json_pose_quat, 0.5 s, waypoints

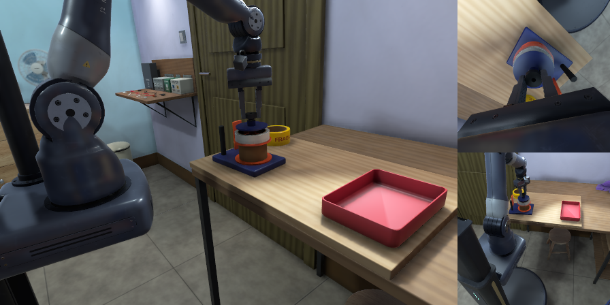R 478 59 967, 0 0 -100, -91 41 0, 30. Base. Camera 118 -603 1134, 37 86 -34, 90 -42 -8
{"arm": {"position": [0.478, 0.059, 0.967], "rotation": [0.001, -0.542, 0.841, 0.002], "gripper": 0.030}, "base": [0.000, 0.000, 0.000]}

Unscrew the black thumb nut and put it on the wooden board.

{"arm": {"position": [0.478, 0.059, 0.969], "rotation": [0.002, -0.879, 0.477, -0.001], "gripper": 0.001}}
